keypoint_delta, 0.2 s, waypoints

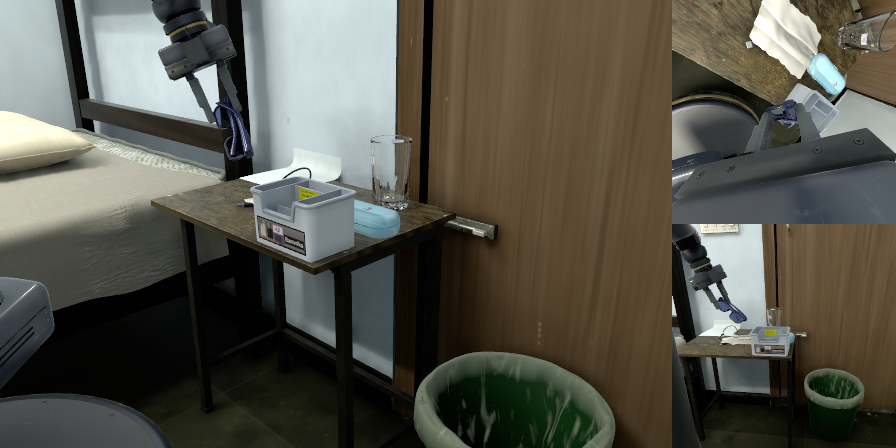R -186 146 976, 35 93 -10, 93 -34 16, 34. Camera 857, -1 33 94, 100 2 0

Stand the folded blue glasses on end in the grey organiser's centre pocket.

R511484477504500532496501516
